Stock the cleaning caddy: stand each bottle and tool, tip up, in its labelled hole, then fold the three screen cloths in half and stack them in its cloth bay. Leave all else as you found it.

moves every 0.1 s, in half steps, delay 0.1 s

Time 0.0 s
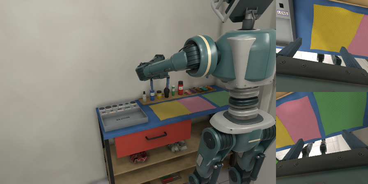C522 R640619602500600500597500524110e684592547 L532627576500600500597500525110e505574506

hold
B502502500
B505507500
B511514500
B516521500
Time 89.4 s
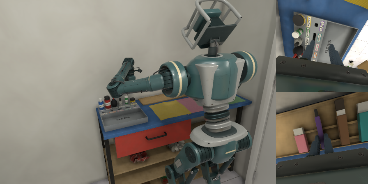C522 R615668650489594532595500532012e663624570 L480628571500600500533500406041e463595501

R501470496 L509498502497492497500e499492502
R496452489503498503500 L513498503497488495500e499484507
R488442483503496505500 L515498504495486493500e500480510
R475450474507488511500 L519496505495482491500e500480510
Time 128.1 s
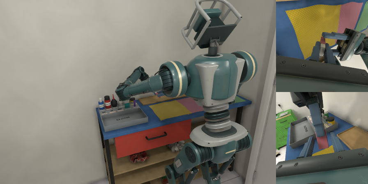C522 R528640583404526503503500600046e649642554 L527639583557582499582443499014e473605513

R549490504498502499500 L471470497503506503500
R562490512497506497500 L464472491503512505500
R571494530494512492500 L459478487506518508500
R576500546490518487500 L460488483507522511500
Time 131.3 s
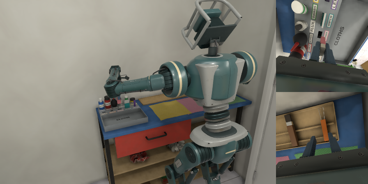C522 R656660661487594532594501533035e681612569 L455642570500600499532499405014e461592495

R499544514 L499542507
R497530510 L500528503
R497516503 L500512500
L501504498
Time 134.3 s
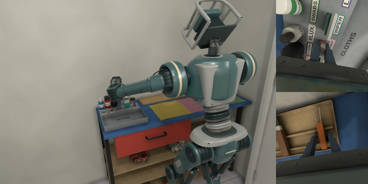C522 R656669664488594532595501532035e675614572 L455661572500600500532500405014e463599498

R500500500500500500496
hold
R500500500500500500496
hold
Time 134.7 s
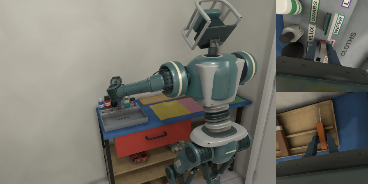C522 R656669664488594532595501532027e675614572 L455661572500600500532500405031e463599498

R500500500500500500496
hold
R500500500500500500496
hold
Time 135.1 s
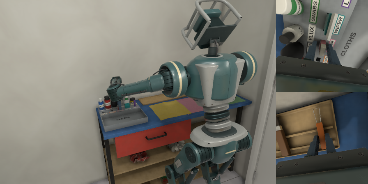C522 R656669664488594532595501532019e675614572 L455661572500600500532500405031e463599498

R500500500500500500496
hold
R500500500500500500496
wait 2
R501486498 L500488500
R501470496 L500472500
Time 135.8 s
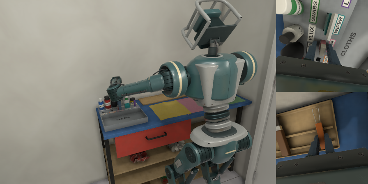C522 R656669664488594532595501532015e675614572 L455661572500600500532500405031e463599498

R496452489 L500454500
R484442482503498503500 L500440500
R456450472506490508500 L500426500
R428466462510482513500 L503418500
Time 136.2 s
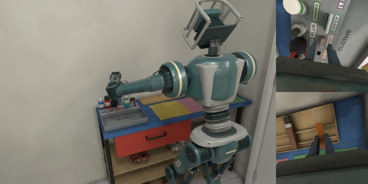C522 R654658661487593534594501534015e679613570 L455650572500600500532500405031e462596497

R413480455511480514500 L514424499498494496500
R410482455510480516500 L528434497495486493500
R410482455510478516500 L541454497494480492500
R410482455510478516500e510512482 L548472498492476491500
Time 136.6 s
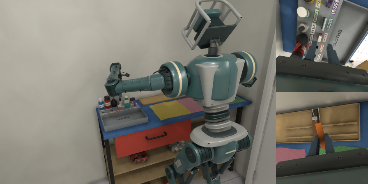C522 R636654651472588538588507547015e684616564 L459634571503600498538497408031e461591498

R410482455511478514500 L552482496492474488500
R410482455512478517500 L554484497492474488500
R410482455512478517500 L552486499492476488500
R411482454510478516500 L550486502492476488500e505494517
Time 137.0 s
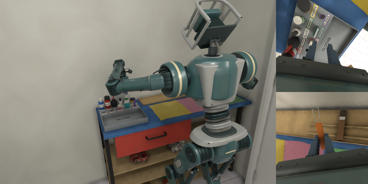C522 R617650641456581540578512562015e685619561 L470630571512599494554488417031e462591501

R410482452511478514500 L549488504492476488500
R410482452513478516500 L546488507492474488500
R411482454512478517500 L546492507492474488500e506500515
R411482454510478516500 L545492508492474488503e506498515
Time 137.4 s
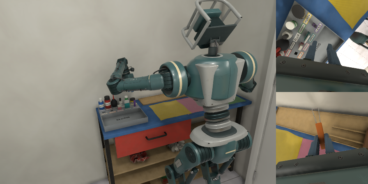C522 R598646631441571538565514574015e683624559 L480628572522597491567478429031e463591504

R411482451511478514500 L544492510492476488500
R412486449511478514500 L544492510492476488500
R414488448512478517500 L542494511492476488500
R415490446512478517500 L544494513490474490500
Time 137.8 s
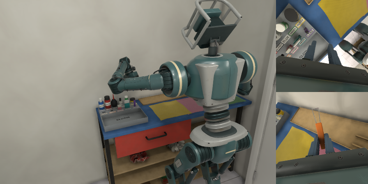C522 R579642621428561533551514585015e677629558 L490626574532594490577468444034e465591507

R415494446511478514500 L543494514490474490500
R416498445511478514500 L543494514492476488500
R416500442512478517500 L540494514493476489503
R417500440512480517500 L541494516493474489500
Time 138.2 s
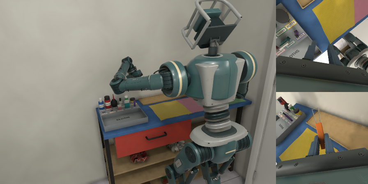C522 R561641609417550525535512593015e669634557 L499625577541591490582459461034e467593510

R419500441510480516500 L543494514492474488500
R419502441511478514500 L541494516492476488500
R419502441513478516500 L541494516492476488500
R422500441513478516500 L541494516493476489500
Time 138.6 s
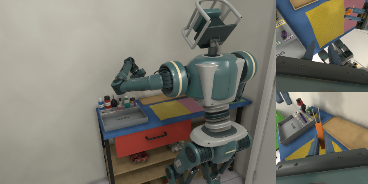C522 R543641596408537515519507598015e660639555 L508624580550587494584450480037e468595512

R429500447510482513500 L535496513493478489500
R442500458507484511500 L528496513494482492500
R458500469505488509500 L521498509495486493500
R474500478503492505500 L515498504498492496500e498498499
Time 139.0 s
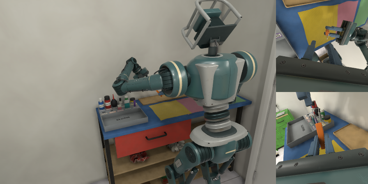C522 R529641586404528505505501600015e651641554 L515623583556583497583444495037e470596513

R488502490 L507500501
L502498501500498500500
R500500500
hold
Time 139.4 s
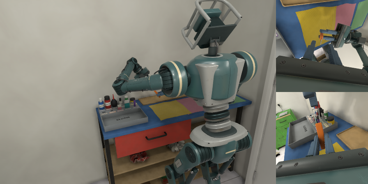C522 R527641584404526503503500600015e649642555 L516622584557582499582443498037e469596513

L500502500
L503508500
L509516502
L516526503
L520534504502502501500
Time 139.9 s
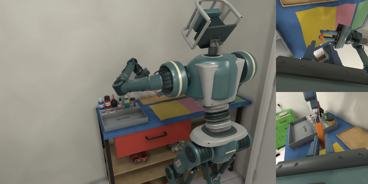C522 R527641584404526503503500600015e649642555 L517624584557582499582443498037e470597514

L524540502
L528542500500500500497
L527538499
L524534499500500500496
